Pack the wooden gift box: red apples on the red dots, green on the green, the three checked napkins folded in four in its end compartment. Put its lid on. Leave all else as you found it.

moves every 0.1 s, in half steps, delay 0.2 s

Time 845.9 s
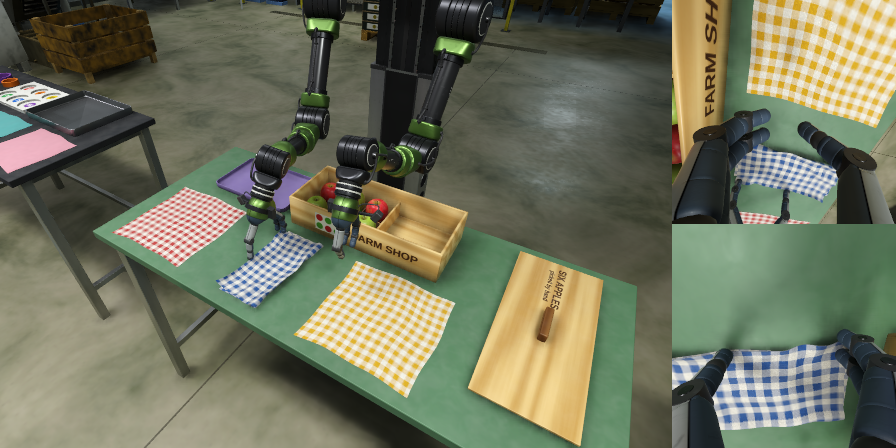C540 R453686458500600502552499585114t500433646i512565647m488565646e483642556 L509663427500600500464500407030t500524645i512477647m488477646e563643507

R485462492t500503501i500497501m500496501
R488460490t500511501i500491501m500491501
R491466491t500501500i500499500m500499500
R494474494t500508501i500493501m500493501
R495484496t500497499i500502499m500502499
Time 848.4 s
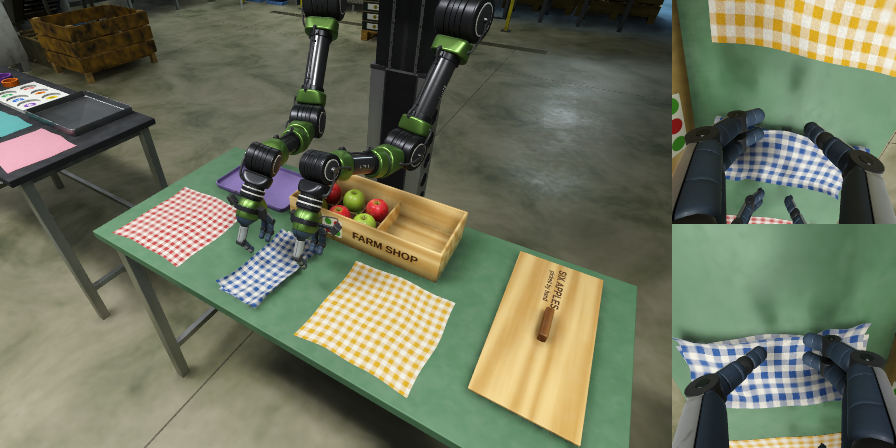C540 R450680449501600501553498585040t500471645i512529646m488528646e480636546 L486674429501600501454501411043t500531645i512471647m488470646e552638505

R504508486 L446526508501508502500
R503512489 L456528507501508502500
R504514491 L467530506
R504516495 L481530503
R503518501 L490526503
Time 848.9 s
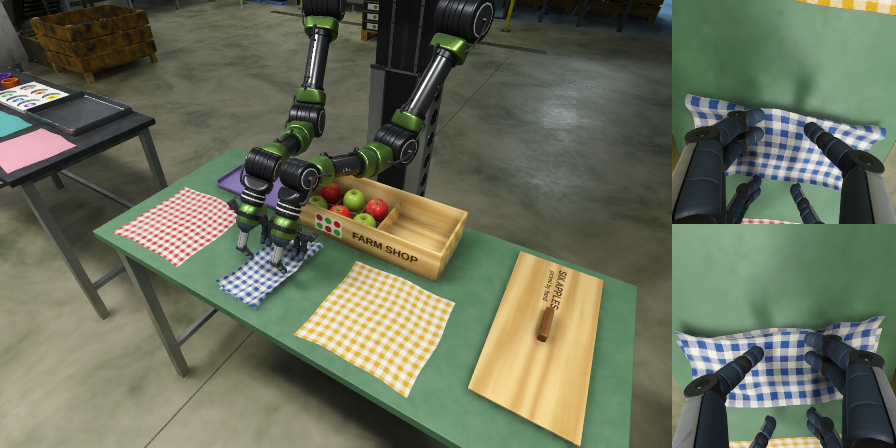C540 R451681445501600502553498585044t500469646i512530647m488530647e480634543 L474680431502600502448502414043t500531645i512471647m488470646e546634503

R501520502 L497522504
R501520502 L499518503
R501518502 L501516502
R501514502 L501512502
R501508502 L501506502
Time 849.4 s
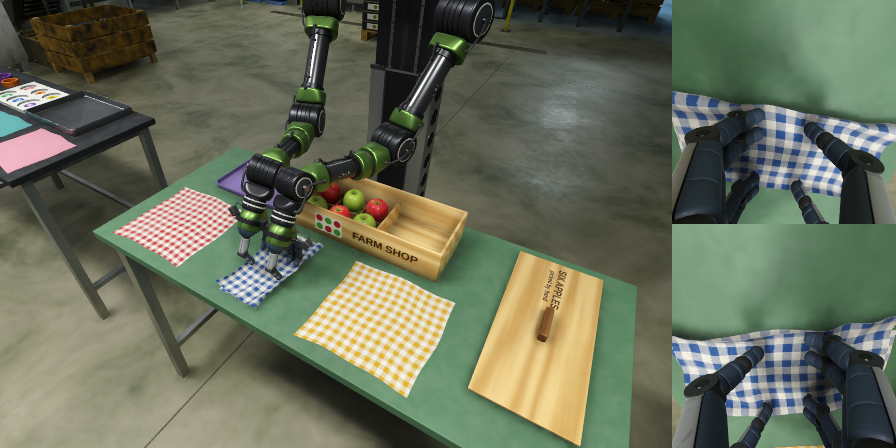C540 R451686444501600501553498585044t500469646i512530647m488530647e480633543 L471686431501600501448502415043t500531645i512471647m488470646e544633503

hold
hold
Rt500503500i500496500m500496500 Lt500497500i500503500m500503500
Rt500509498i500492498m500493499 Lt500492498i500507498m500506499
Rt500518494i500485496m500486496 Lt500483495i500514496m500513497
